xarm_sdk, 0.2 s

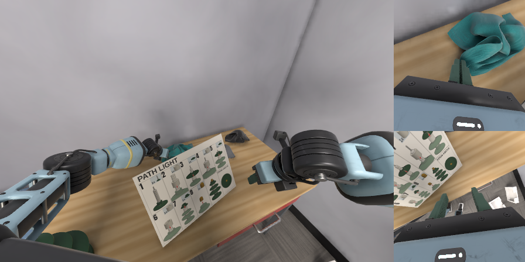R 390 -151 1085, 38 11 -92, 29 -96 0, 56. L 667 304 834, 55 -5 -84, -8 -100 0, 3. Base. Head 9 35. Camera 112 13 1451, 81 12 -58, 15 -99 0
right.set_servo_cartesian([389.5, -150.5, 1085.2, 179.9, -23.1, 16.6])
right.set_gripper_position(434)
left.set_servo_cartesian([667.1, 303.6, 834.3, 179.9, -33.4, -4.7])
left.set_gripper_position(20)
base.move(0.0, 0.0, 0.0)
head.move(8.6, 35.5)

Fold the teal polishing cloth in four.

right.set_servo_cartesian([389.4, -150.7, 1085.0, 179.9, -23.1, 16.6])
left.set_servo_cartesian([660.0, 303.5, 868.3, 179.8, -33.3, -4.6])
left.set_gripper_position(0)
base.move(-0.1, 0.1, 0.0)
head.move(8.5, 35.5)
